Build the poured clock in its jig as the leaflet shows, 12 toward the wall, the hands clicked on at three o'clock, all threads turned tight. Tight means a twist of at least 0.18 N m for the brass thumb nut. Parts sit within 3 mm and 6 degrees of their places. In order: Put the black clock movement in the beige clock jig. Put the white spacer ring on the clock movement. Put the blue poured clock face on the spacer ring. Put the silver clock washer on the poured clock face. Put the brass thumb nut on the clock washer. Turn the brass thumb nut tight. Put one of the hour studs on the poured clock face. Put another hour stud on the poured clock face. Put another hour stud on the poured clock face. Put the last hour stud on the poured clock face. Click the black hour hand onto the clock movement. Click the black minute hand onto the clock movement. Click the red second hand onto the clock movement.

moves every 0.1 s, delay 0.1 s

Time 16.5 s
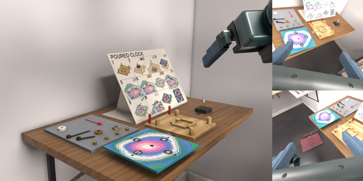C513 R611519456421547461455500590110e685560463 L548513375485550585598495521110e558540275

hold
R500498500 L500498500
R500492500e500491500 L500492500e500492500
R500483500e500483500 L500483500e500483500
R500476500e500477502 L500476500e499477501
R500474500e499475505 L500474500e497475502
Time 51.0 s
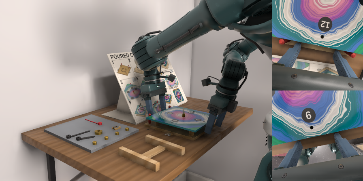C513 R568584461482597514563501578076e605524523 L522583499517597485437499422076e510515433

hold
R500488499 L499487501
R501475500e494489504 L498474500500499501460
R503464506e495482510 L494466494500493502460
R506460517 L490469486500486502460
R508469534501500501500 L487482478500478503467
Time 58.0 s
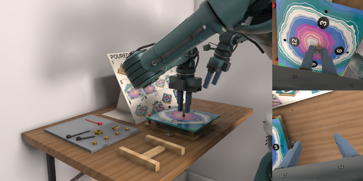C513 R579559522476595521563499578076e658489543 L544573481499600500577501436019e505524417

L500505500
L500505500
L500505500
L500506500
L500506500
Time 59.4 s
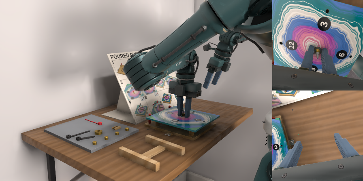C513 R579559522476595521563499578076e658489543 L544578481499600500577501436019e506526416

hold
hold
hold
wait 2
L500487500
L498475499500498500508
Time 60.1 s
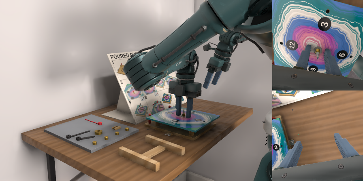C513 R579559522476595521563499578076e658489543 L544578481499600500577501436032e506526416

L490471498500490500500
L483477495500481500500
L477488493500475500500
L474497492500472500500
L473502492500471500500
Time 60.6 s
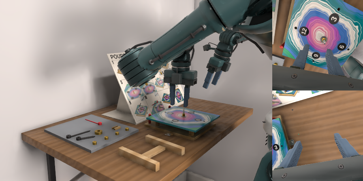C513 R579559522476595521563499578076e658489543 L539567479499600500587501452040e502523413

L473503493500471500500
L473503493500471500500
L473502492500471500500
L473502492500471500500e499505484
L473502492500471501500
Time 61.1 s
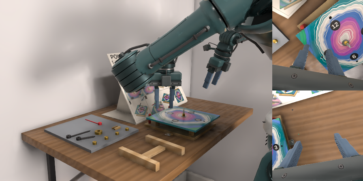C513 R579559522476595521563499578076e658489543 L524568475500600500600500508040e499524404

L473503492500471501500
L473503493500471500500
L473503493500471500500
L473502492500472500500
L473502492500472500500
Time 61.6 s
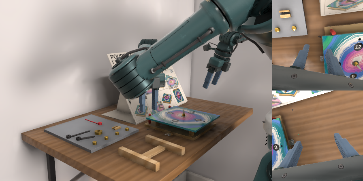C513 R579559522476595521563499578076e658489543 L509569470500600500582500558040e499526396

L474502492500471500500
L473502493500471501500
L473502493500471501500
L473502492500471500500
L473502492500471500500
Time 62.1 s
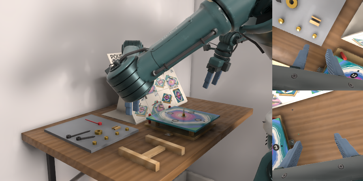C513 R579559522476595521563499578076e658489543 L495570466499600500541500591040e498526391

L473502493500472500500
L473502493500472500500
L473502492500471501500
L473502492500471501500e502503498
L474503492500472500500
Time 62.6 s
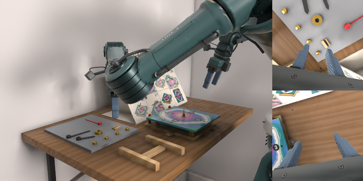C513 R579559522476595521563499578076e658489543 L481571462500600500489500599040e498526389

L474503493500472500500
L477505494500475500500
L482508495500480501500
L489513497500489501500
L496515499
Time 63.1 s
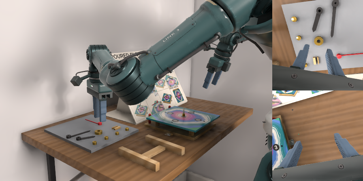C513 R579559522476595521563499578076e658489543 L469574458500600500445500584040e498527389

L500511500500500500500
L500504500500500500500
hold
hold
L501509500500499500500
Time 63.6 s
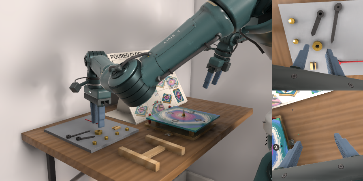C513 R579559522476595521563499578076e658489543 L467578458500600500442500582040e499528389

L501518500
L501520500500499500500
L500514500
L501507500
hold
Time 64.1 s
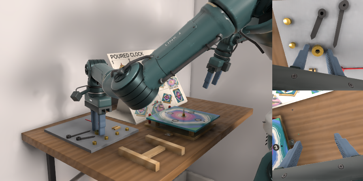C513 R579559522476595521563499578076e658489543 L468585458499600500441500581040e501530390

hold
L500500500500500500461
hold
hold
hold
hold
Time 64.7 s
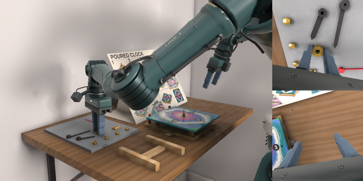C513 R579559522476595521563499578076e658489543 L468585458499600500441500581025e501530390

hold
L500487501
L502474501
L513465504500502500500
L528465508500504500500
L544476513500506500500e499498502
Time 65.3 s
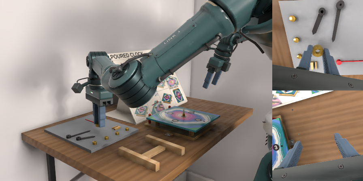C513 R579559522476595521563499578076e658489543 L470576458499600500442499582025e499528389

L556489516500508499500e499498504
L561496517500508499500e500499509
L561496518500508499500e499498514
L561496518500509500500e500497519
L561495517500509499500e502497524
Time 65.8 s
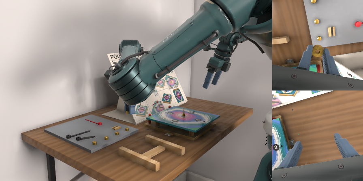C513 R579559522476595521563499578076e658489543 L497569467499600500453499588025e499527392

L561495517500508499500e502494528
L560496517500508499500e506496532
L560496517500509500500e508495536
L558496516500508500500e512496537
L549496514500507499500
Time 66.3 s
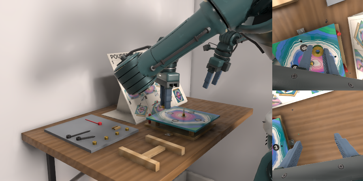C513 R579559522476595521563499578076e658489543 L529567476499600500468499595025e501525408

L540497512500506499500
L525503508
L513508504500502500500
L504507501
hold
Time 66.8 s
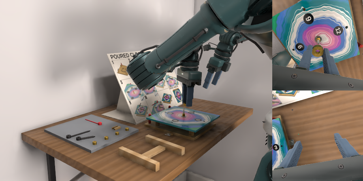C513 R579559522476595521563499578076e658489543 L547567482499600500476500597025e508526419

hold
hold
L499500500
L497501499
L495501499
L494501498
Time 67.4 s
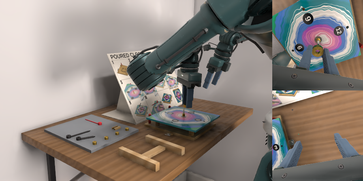C513 R579559522476595521563499578076e658489543 L547568482499600500476500597025e508526419

L494501498
L495502499
L496503499
L498504499
L499505500
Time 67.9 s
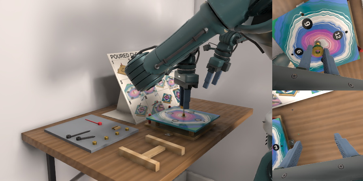C513 R579559522476595521563499578076e658489543 L544569481499600500476500597025e506526417

L500506500
L500506500
L500506500
L500506500
L500506500
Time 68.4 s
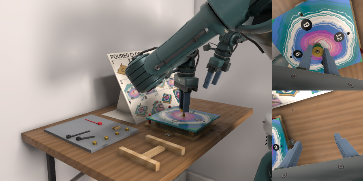C513 R579559522476595521563499578076e658489543 L544572481499600500477500597025e507527416

L500505500
L500505500
L500506500
L500506500
L500504500
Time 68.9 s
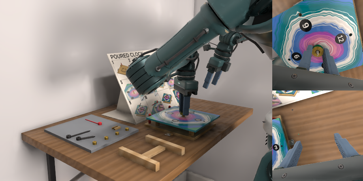C513 R579559522476595521563499578076e658489543 L544575481499600500476500597025e507528415

hold
hold
L500502500500515500500
L500502500500531500500
L500502499500544500500
L500502500500551500500
